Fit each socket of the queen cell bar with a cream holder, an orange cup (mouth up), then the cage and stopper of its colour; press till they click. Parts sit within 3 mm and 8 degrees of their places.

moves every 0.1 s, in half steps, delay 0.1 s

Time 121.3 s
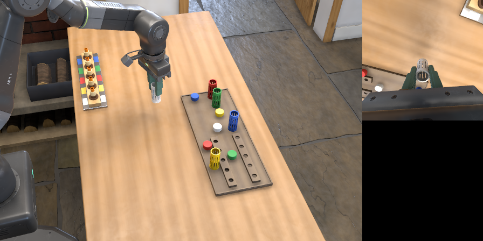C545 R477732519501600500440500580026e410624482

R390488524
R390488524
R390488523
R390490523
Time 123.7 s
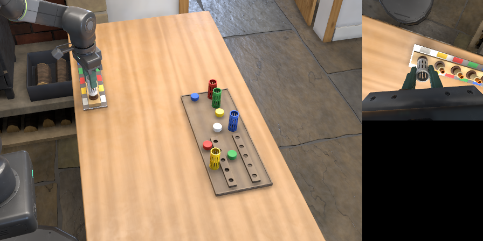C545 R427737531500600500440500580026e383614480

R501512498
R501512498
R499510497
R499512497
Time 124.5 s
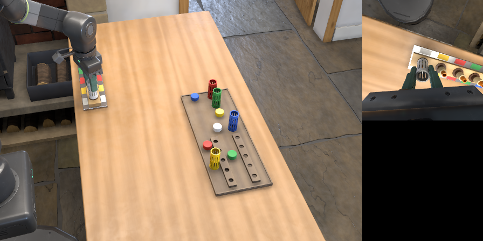C545 R427740531500600501440500580026e384615483

R499528497
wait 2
R501516498499500502515
R501504498
R499502497
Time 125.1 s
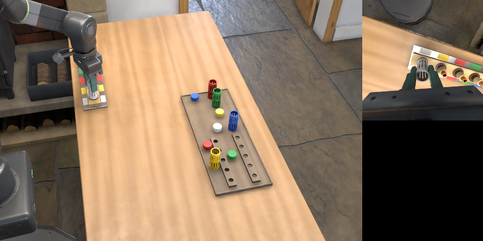C545 R427740531500600500440500580026e385615483

R501502498500500500500
hold
hold
hold
hold
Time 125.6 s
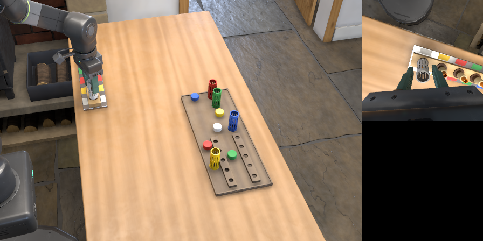C545 R427741531500600500440500580041e385616483

R499480497
R499458497
R504436495
R512426489
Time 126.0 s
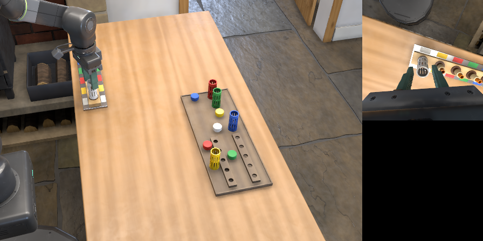C545 R427735531500600500440500580041e383614480

R541444469
R570470449
R585488441
R588496437
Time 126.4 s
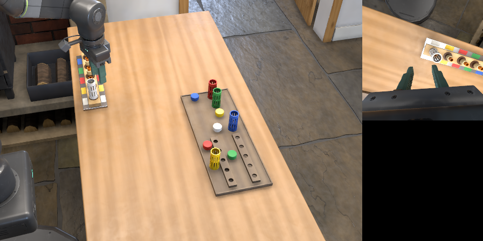C545 R438724524500600500440500580041e383611472

R588502437
R586504439
R586506439
R586504439
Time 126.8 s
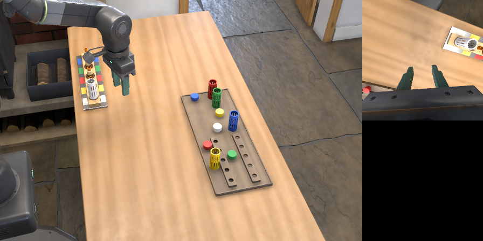C545 R457725510499600500440499580041e391613470

R587506437
R584506438
R584508438
R586508439
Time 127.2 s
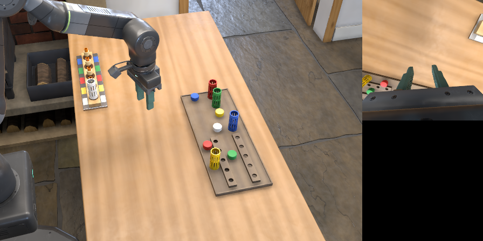C545 R476726496499600500440499580041e402616469

R586508439
R583508440
R583508440
R584508438
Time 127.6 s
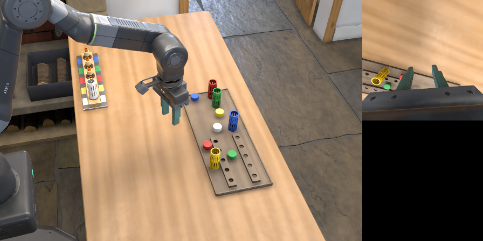C545 R495728483499600500440499580041e416622467

R586510439
R583510440
R578512445
R570512449
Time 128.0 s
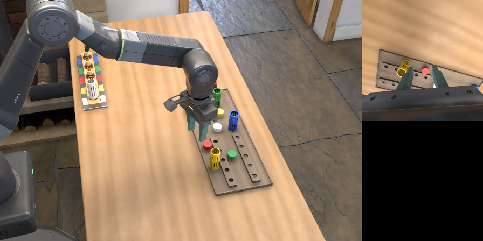C545 R514731469499600500440499580041e429630463

R554514460
R538514472
R519508487
hold
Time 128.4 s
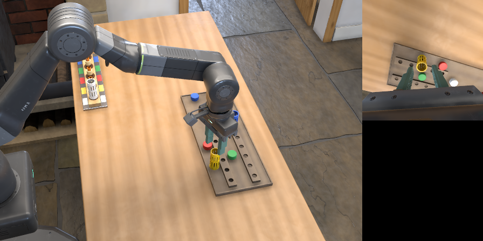C545 R525734461499600500440499580041e439638460

hold
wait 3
R497498501
hold
R497498501
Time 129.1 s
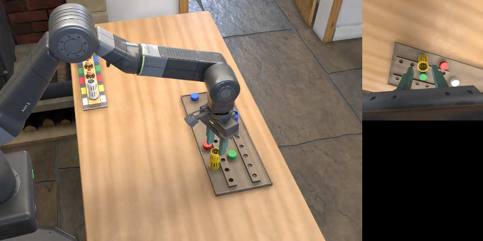C545 R525734461500600500440500580041e440638460

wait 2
R497534501
R497564501
R498554499
R498522499
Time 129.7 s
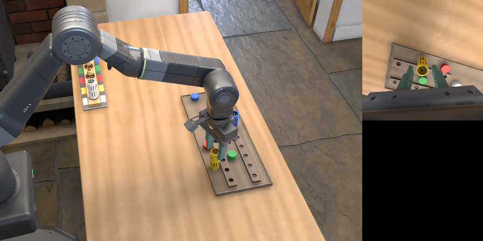C545 R525741462500600500440500580041e442641460

R496506499
hold
hold
R498498499500500500460
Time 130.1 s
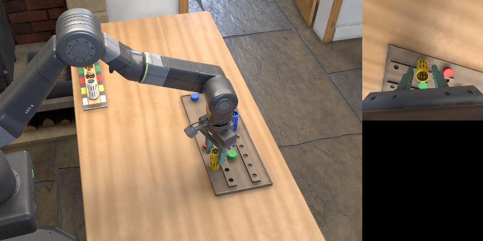C545 R525745462500600500440500580041e443642460

hold
hold
hold
hold
hold
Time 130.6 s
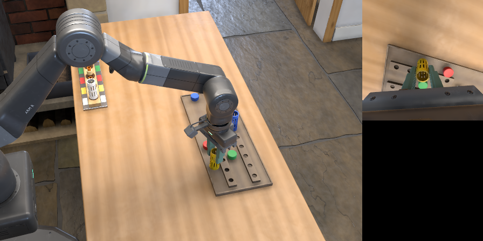C545 R525745461500600500440500580027e443642460

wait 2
R495478503
R489458509
R466448527
R442450545
R425454559
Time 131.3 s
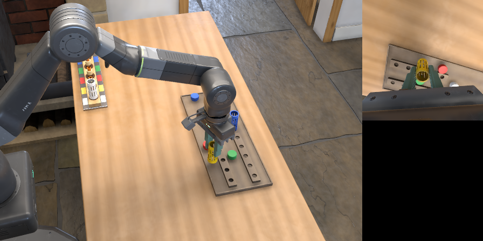C545 R522738464500600500441500580027e439637461

R417462564
R414470568
R414472568
R414474568
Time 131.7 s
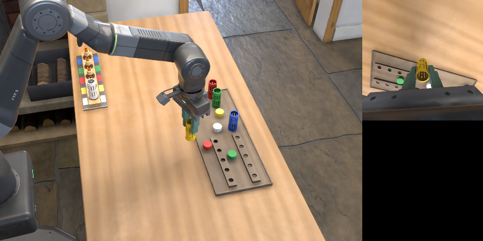C545 R505729478500600500440500580027e424626466

R412476567
R412480567
R412480567
R412480569
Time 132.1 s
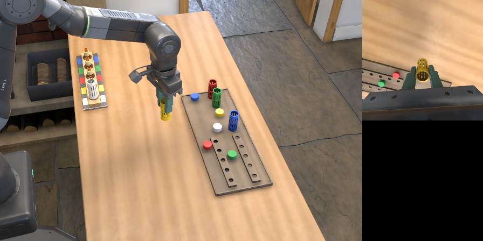C545 R486724494500600500441500580027e410619469

R412482569
R414484568
R412484567
R412486569
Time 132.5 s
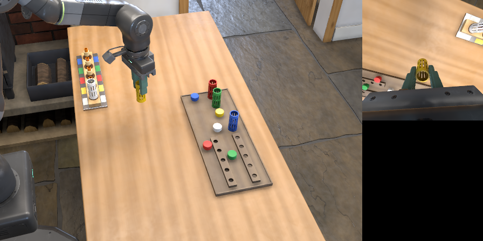C545 R467721509500600500441500580027e397615471

R412488569
R412492567
R412496567
R412502567
